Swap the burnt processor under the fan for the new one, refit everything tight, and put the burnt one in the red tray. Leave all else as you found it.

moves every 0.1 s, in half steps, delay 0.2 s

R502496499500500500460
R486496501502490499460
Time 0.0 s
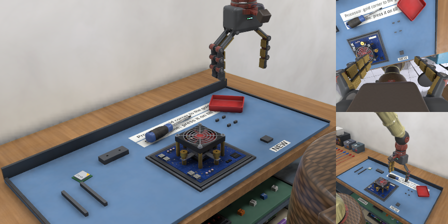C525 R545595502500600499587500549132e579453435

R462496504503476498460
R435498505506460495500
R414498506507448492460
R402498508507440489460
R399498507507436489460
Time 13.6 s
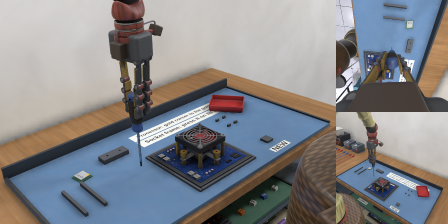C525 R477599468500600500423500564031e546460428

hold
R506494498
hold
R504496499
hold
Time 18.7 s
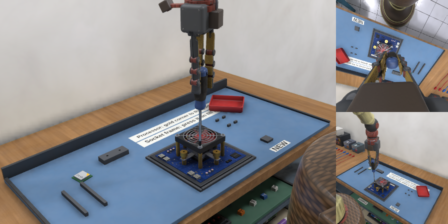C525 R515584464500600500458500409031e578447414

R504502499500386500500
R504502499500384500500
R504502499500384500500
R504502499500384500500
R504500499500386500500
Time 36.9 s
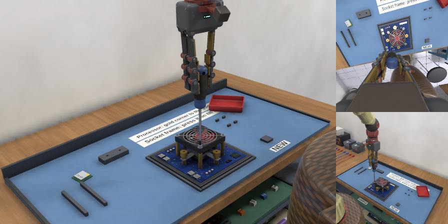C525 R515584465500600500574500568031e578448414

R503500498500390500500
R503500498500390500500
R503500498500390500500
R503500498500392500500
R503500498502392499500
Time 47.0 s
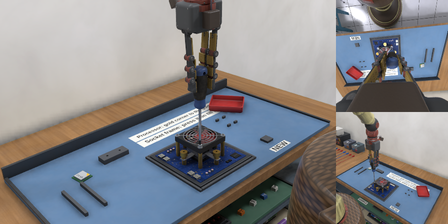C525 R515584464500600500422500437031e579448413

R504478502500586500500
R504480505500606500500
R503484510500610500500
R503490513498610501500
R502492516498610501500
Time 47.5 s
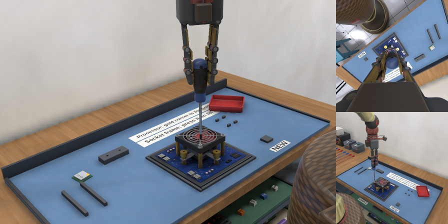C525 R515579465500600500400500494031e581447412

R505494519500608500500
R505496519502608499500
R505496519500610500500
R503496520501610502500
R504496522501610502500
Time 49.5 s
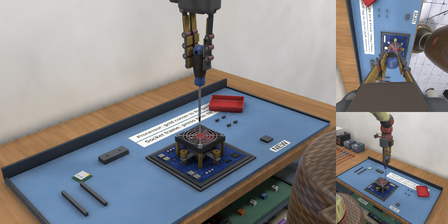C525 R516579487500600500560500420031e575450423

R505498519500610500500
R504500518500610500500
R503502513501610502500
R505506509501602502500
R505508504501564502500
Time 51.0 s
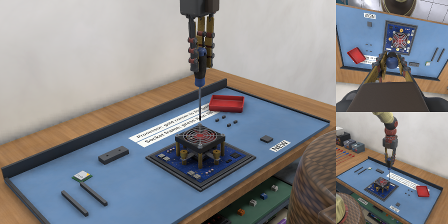C525 R517582493500600500440500420031e573452427

R503504498
R503502498500502500500
hold
hold
R504502499500454500500
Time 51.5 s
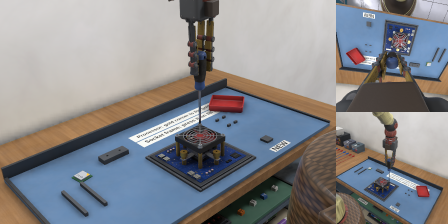C525 R517584493500600500439500421031e572452428

R507502499500406500500
R507502499500386500500
R506502498500386500500
R504502499500386500500
R504502499500384500500
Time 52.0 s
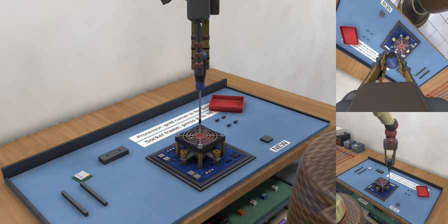C525 R517584493500600500498500400031e572452429

R504502499500384500500
R504502499500384500500
R504502499500384500500
R504502499500384500500
R504502499500386500500
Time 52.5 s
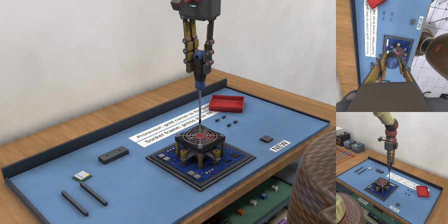C525 R517584493500600500585500448031e572453429

R504502499500386500500
R503502500502384499500
R502502499502384499500
R502502499502384499500
R502502499500384500500
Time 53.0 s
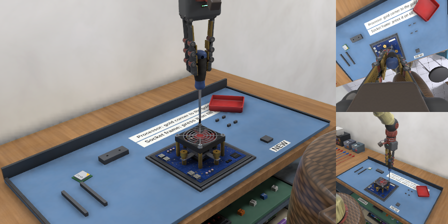C525 R517584494500600500588500548031e572453429

R502502499500384500500
R503502498500384500500
R503502498502384499500
R503502498502386499500
R503502498502386499500
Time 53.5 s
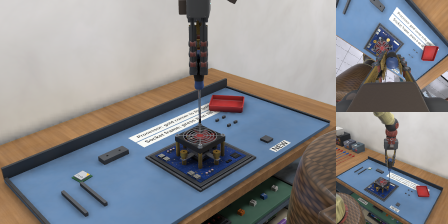C525 R517584494500600500503500600031e572453429

R503502498502384499500
R503502498502384499500
R503502498500384500500
R505502496500384500500
R505502496503384500500
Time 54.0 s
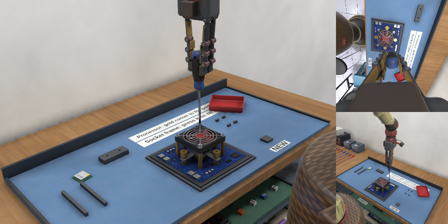C525 R516584493500600500415500553031e571453429

R505502496503386500500
R505502496502392499500
R503502498500430500500
hold
hold
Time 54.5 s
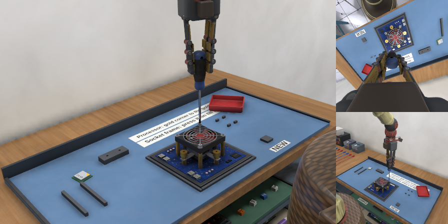C525 R517584493500600500409500458031e572453428

hold
R503494498
R503488498500506500500
R503488498500544500500
R503492500500584500500
R503494500500604500500
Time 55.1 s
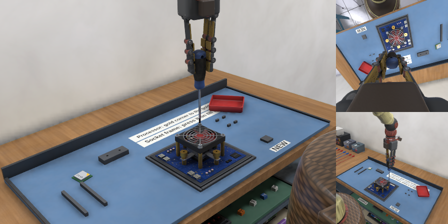C525 R516583493500600500409500458031e572452428

R503496500500608500500
R503496500501608502500
R503496500501608502500
R503496500498608501500
R503496500498608501500
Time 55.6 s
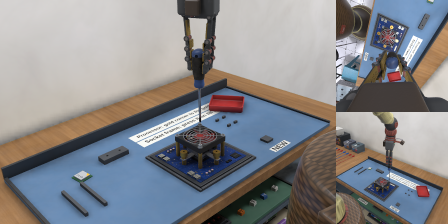C525 R516583493500600501419500558031e572452428

R504496502500608500500
R503496500500608500500
R504496499498608501500
R504496499498608501500
R504496499500608500500
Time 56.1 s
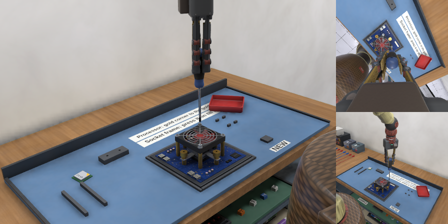C525 R516583494500600500494500600031e572452428

R504498499500608500500
R504498499500608500500
R504496499501610502500
R504496499501610502500
R505496496498608501500
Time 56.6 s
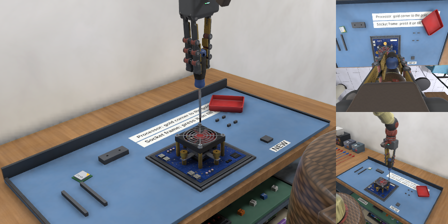C525 R517583494500600500580500560031e572452428

R505496496498608501500
R503496498500608500500
R503496498500608500500
R503496498498608501500
R503496498500608503500
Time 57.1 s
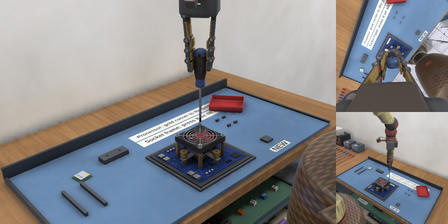C525 R517583493500600500594500465031e573452428

R502498499501602502500
R503504498500564500500
R503510498500518500500
R503508500500460500500
R503500500500416500500
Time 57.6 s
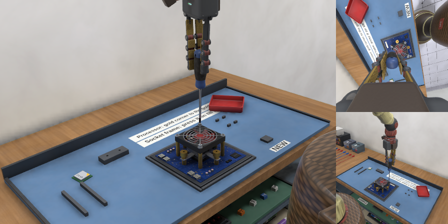C525 R517584493500600500543500410031e572452428

R503500500500394500500
R503498500500392500500
R503498500500392500500
R503498500500392500500
R503498500500392500500
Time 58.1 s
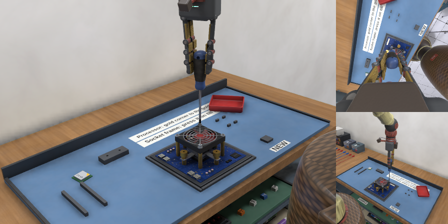C525 R517584493500600500594500467031e572453428

R503498500500392500500
R502498499500390500500
R502498499502390499500
R502498499502392499500
R502498499500392500500
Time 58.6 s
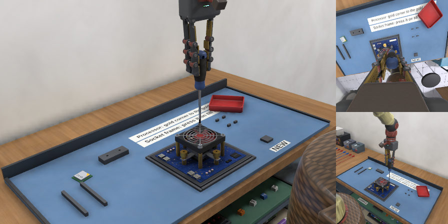C525 R517584494500600500573500569031e572453428

R502498499500392500500
R502498499500392500500
R502498499500390500500
R502498499502390499500
R500498497502392499500
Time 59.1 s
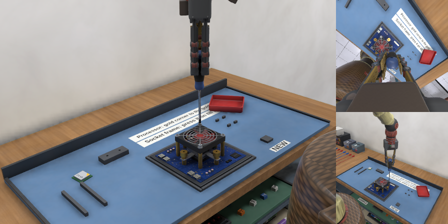C525 R517584494500600500492500600031e572453428

R502498499500392500500
R503498498500392500500
R503498498500392500500
R503498498500392500500
R503498498500392500500
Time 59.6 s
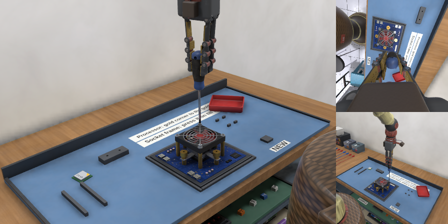C525 R516584493500600500412500548031e572453429

R505498496500392500500
R505498496500398500500
R503498498500434500500
Re490492510
hold
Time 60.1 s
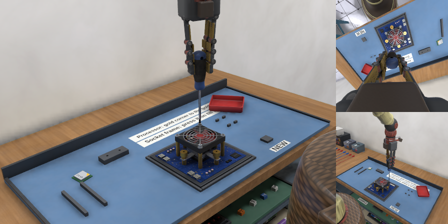C525 R517584493500600500410500457031e572453428

hold
R504492499
R504486499500506500500
R503486498500544500500
R502490499498584501500
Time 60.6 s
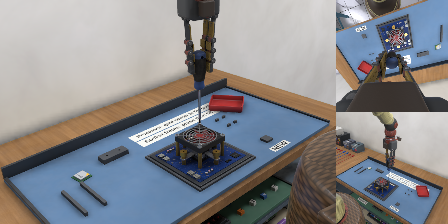C525 R517584493500600500411500454031e572452428

R501496502498604501500
R502496503500608500500
R503498500500608500500
R502496499501608502500
R504496499500608500500
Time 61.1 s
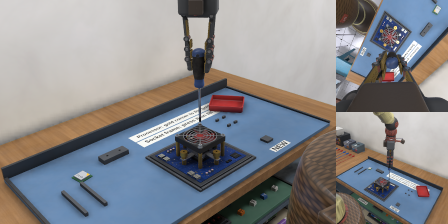C525 R516583493500600500405500531031e572452428

R504496499500608500500
R504496502500610500500
R503496500498610501500
R503496500498608501500
R504498499500608500500
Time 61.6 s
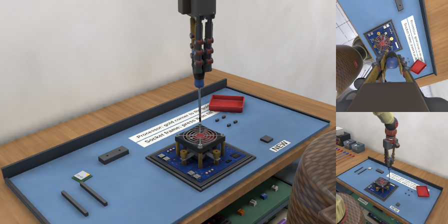C525 R517583494500600500475500597031e572452428

R504496499500608500500
R504496499500608500500
R504496499498608501500
R504498499498608501500
R506496498500608500500
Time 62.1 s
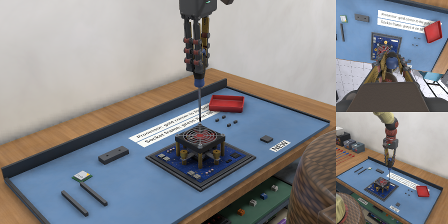C525 R517583494500600500567500574031e572452428

R506496498500610500500
R503496498501610502500
R503496498501608502500
R503496498500608500500
R503496498498608501500
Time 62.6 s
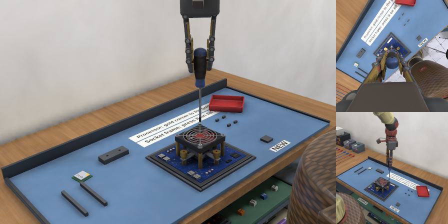C525 R517583493500600500599500484031e572452428

R502496499498608501500
R503498498500602500500
R503502498500564500500
R503508498501516502500
R503506500501460502500
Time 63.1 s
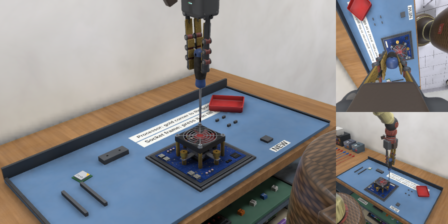C525 R517583493500600500545500411031e572452428

R503500500500416500500
R503498500500396500500
R503498500500392500500
R503498500500392500500
R503498500500392500500
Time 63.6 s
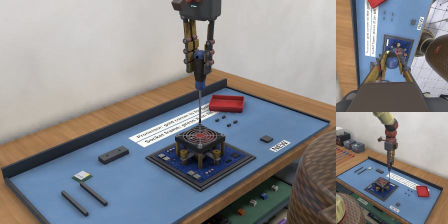C525 R517584493500600500586500449031e572452428

R503498500500392500500
R502498499500392500500
R502498499502390499500
R502498499502390499500
R502498499500392500500
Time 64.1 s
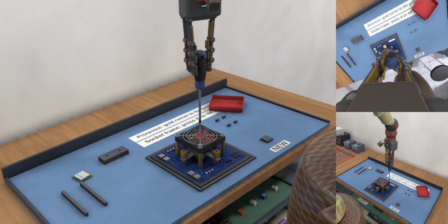C525 R517584494500600500590500544031e572452428

R501498502500392500500
R502498499500392500500
R502498499500392500500
R500498497502392499500
R500498497502392499500
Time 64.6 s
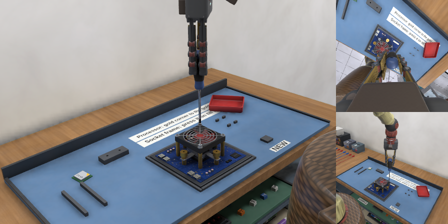C525 R517584494500600500512500599031e572452429

R503498498500390500500
R503498498500390500500
R503498498500392500500
R503498498500392500500
R503498498500392500500
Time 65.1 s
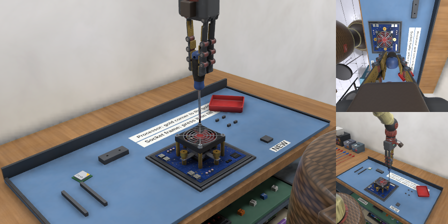C525 R516584493500600500423500564031e572452428

R503498498500392500500
R503498498500392500500
R503498498500398500500
R503498498500434500500
hold
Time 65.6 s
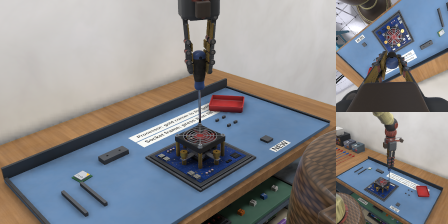C525 R517584493500600500404500471031e572452428

hold
hold
R504492499
R504486499500508500500
R503486500498544501500
R500490500498584501500
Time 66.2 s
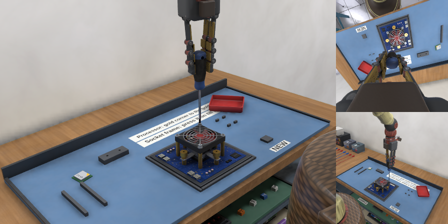C525 R517583493500600500411500455031e572452428

R503496500500604500500
R503496500500608500500
R503496500500608500500
R503496500500608500500
R503496500500608500500
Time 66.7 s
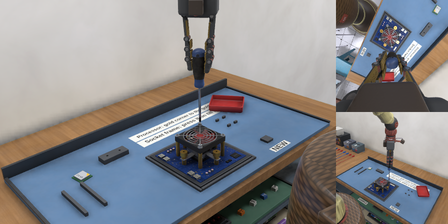C525 R516583493500600500405500531031e572452428

R503496500500608500500
R503496500500608500500
R503496500501608502500
R504496502500608503500
R506496501498610501500
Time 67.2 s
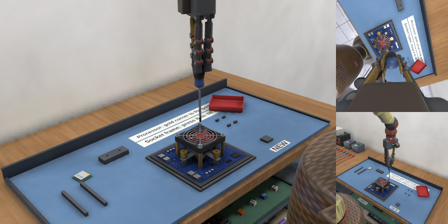C525 R516583493501600500474500597031e572452428

R504496499498610501500
R504496499500608500500
R503496498500608500500
R505496496500608500500
R504496499498608501500
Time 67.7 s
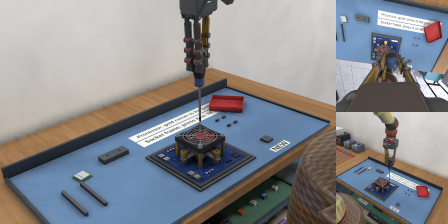C525 R517583494500600500574500567031e572452428

R504496499498608501500
R504496499500608500500
R503496498500608500500
R503496498501610502500
R503496498501610502500
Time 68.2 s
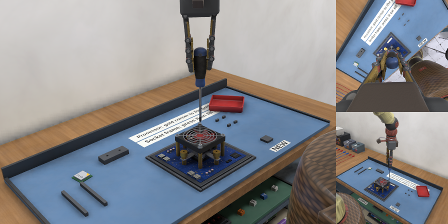C525 R517583494500600500599499485031e572452428

R503496498500608500500
R503498498498600501500
R503504498498564501500
R503510498500518500500
R504508499500460500500
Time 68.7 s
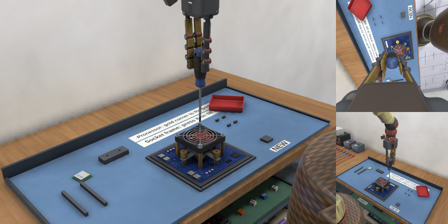C525 R517583493500600500546500411031e573452428

R504500499500416500500
R503498500500396500500
R503498500500392500500
R503498500500390500500
R503498500500392500500
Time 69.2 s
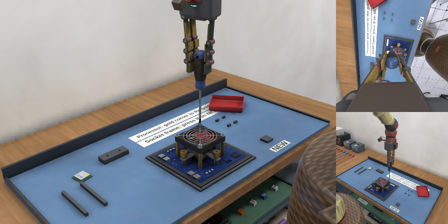C525 R517584493500600500586500449031e572452428

R502498499500392500500
R502498499502392499500
R502498499500390500500
R503498500500392500500
R502498499500392500500
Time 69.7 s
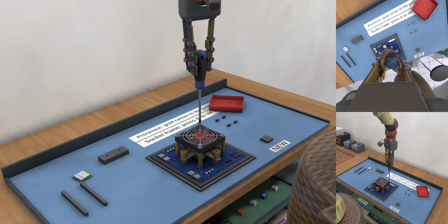C525 R517584493500600501590500544031e572452428

R502498499500392500500
R502498499502390499500
R502498499500392500500
R502498499500392500500
R502498499502392499500
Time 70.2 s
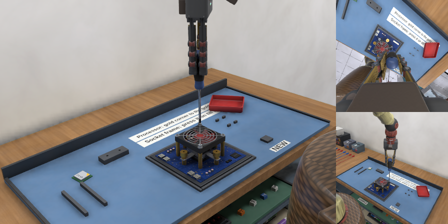C525 R517584494500600500512500599031e572452428

R500498497502392499500
R503498498502392499500
R503498498500390500500
R503498498500390500500
R503498498500392500500
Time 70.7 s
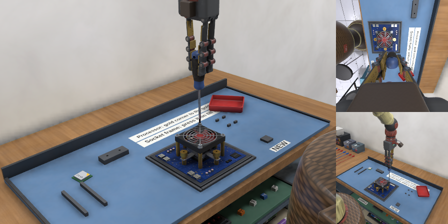C525 R516584493500600500423500564031e572453428

R503498498502392499500
R503498498500392500500
R503498498500398500500
R504498499500436500500
R503498498500476500500
